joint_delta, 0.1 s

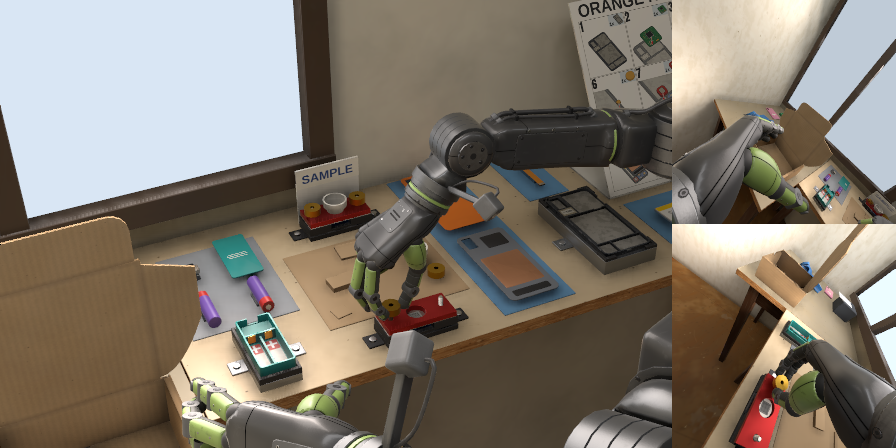R joints 85 22 -80 87 90 -61 -7, 505 38 53, -1 0 -100, 33 94 0, 17, tips 15 32 124, 24 63 125, 6 64 125, -10 43 56, -22 42 50. L joints -18 53 94 142 89 -90 88, 275 405 289, 76 -53 -38, -60 -79 -9, 96, tips 15 12 123, 21 -106 124, 4 -106 125, -13 -107 122, -28 -104 102. Torso joints 272. Base. Camera -271 795 900, 63 -54 -56, -67 -74 -4

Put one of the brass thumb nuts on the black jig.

R500501500501500500500485t501514496i499493498m500493497r500500500l500500500 B500500500
